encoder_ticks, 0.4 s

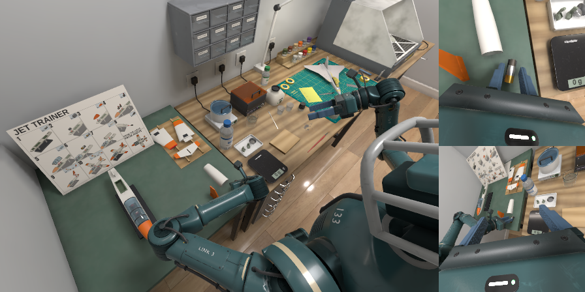R joints 54 42 -11 126 -94 90 38, 429 -145 1109, 48 70 -53, 56 -71 -43, 110. L joints 70 43 -90 130 -143 84 84, 419 115 816, 54 -6 -84, -10 -100 1, 31. Torso joints 311. Base. Camera 91 378 1582, 55 -28 -78, -42 -91 2
2667,2524,1919,3477,975,3068,2475,110,2840,2539,1025,3531,425,3007,3001,31,311,0,0,2048

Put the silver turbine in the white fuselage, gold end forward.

2667,2524,1919,3477,975,3068,2475,110,2832,2536,1020,3517,412,2995,2997,31,311,0,0,2048
